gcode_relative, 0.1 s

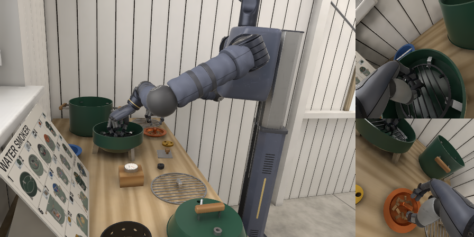R 410 -173 816, 0 0 -100, 95 31 0, 35, tips 15 22 124, 23 72 126, 7 72 125, -10 40 66, -21 39 60. L 534 88 838, 1 -2 -100, -93 -37 0, 9, tips 15 -33 125, 24 -57 126, 6 -58 125, -10 -43 56, -22 -42 51. Base. Camera 255 1116 1251, 3 -95 -30, -99 -6 8

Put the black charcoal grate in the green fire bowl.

T1 G91 G1 X0.0 Y0.0 Z0.0 A0.0 B0.0 C0.0 S34.2
T2 G91 G1 X-0.7 Y0.7 Z10.3 A0.0 B0.0 C-0.5 S14.4
T2 M100 (thumb) 0.0 1.8 0.1
T2 M100 (index) 0.1 -1.8 -0.1
T2 M100 (middle) 0.0 -1.7 0.1
